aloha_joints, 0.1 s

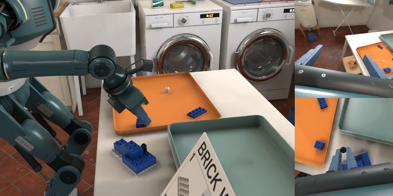R joints 47 82 -51 89 -83 61 -29, 487 -477 100, 41 23 -88, 51 -86 1, 14. L joints 5 97 25 131 -93 54 30, 441 282 379, 82 -29 -50, -35 -93 -4, 110. Torso joints 341. Base. Camera 494 -1158 510, 1 89 -46, 100 -3 -5
[0.094, 1.691, 0.440, 2.291, -1.622, 0.943, 0.522, 1.00, 0.819, 1.427, -0.885, 1.551, -1.443, 1.067, -0.508, 0.13, 0.341, 0.000, 0.000, 0.000]

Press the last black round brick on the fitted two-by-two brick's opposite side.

[0.094, 1.692, 0.441, 2.291, -1.622, 0.944, 0.524, 1.00, 0.759, 1.516, -0.882, 1.459, -1.262, 1.075, -0.769, 0.00, 0.341, 0.000, 0.000, 0.000]
